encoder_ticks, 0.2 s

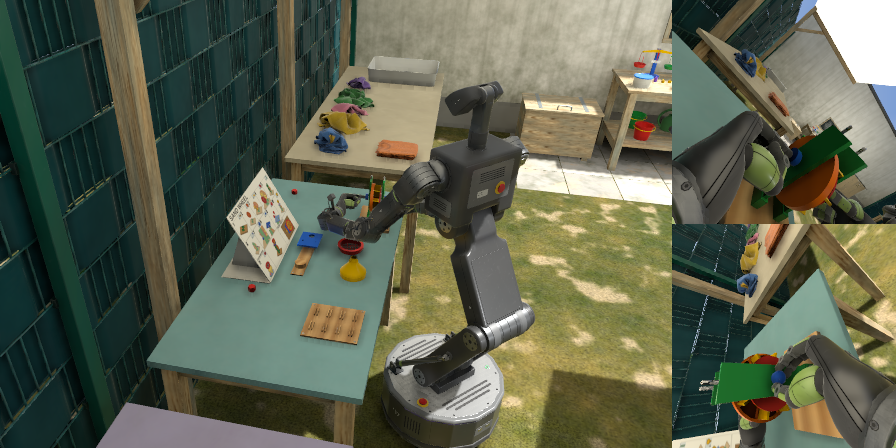R joints 31 28 -84 108 141 66 22, 459 8 113, 68 73 0, 63 -59 -50, 14, tips 15 32 124, 24 62 125, 6 60 125, -10 43 57, -21 41 52. L joints 30 16 -18 47 -56 70 159, 530 88 111, -28 -96 4, -96 28 -6, 0, tips 21 -44 80, 17 -48 125, 6 -44 75, -10 -40 67, -22 -38 60. Torso joints 464. Base. Camera -1195 1392 1282, 71 -48 -52, -55 -84 2
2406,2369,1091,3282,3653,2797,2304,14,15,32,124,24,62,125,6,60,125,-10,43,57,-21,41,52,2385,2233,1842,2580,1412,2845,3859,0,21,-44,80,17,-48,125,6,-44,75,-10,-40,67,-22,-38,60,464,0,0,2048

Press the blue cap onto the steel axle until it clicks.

2406,2369,1091,3282,3653,2797,2304,0,15,40,122,23,59,124,6,57,124,-10,43,57,-21,42,52,2379,2233,1841,2590,1412,2840,3861,0,21,-44,80,17,-48,125,6,-43,75,-10,-40,67,-23,-38,61,464,0,0,2048
